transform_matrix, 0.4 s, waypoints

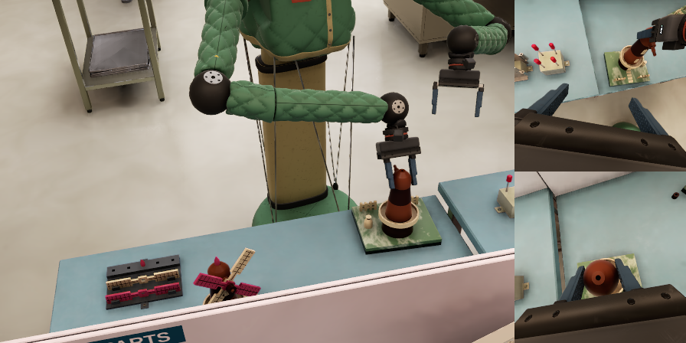R 797 24 206, 58 -8 -81, -13 -99 0, 52. L 646 263 290, 50 -29 -82, -50 -87 0, 110. Base. Camera 1935 -626 1269, -77 16 -61, 27 96 -8
right matrix: 0.806 -0.133 0.577 0.797 -0.108 -0.991 -0.078 0.024 0.582 0.001 -0.813 0.206; gripper: 0.052
left matrix: 0.710 -0.501 0.495 0.646 -0.410 -0.865 -0.289 0.263 0.573 0.002 -0.819 0.290; gripper: 0.110
base: 0.000 0.000 0.000

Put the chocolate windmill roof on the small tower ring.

right matrix: 0.806 -0.134 0.576 0.796 -0.108 -0.991 -0.078 0.024 0.581 0.001 -0.814 0.205; gripper: 0.070
left matrix: 0.710 -0.501 0.495 0.646 -0.410 -0.865 -0.288 0.263 0.573 0.001 -0.820 0.290
